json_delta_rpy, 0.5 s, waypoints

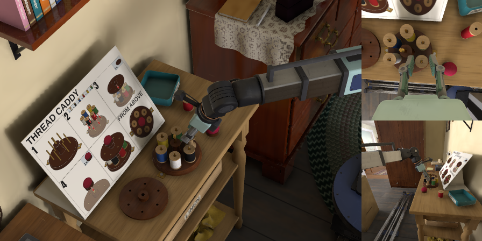R 521 -549 842, 4 -48 -88, -100 -10 0, 37. Camera 1448 109 2207, -53 -39 -75, -53 85 -7

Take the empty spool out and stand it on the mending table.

{"arm": {"position": {"x": 0.1, "y": -0.6, "z": -10.3}, "rotation": {"roll": -0.1, "pitch": -0.1, "yaw": 0.3}}}
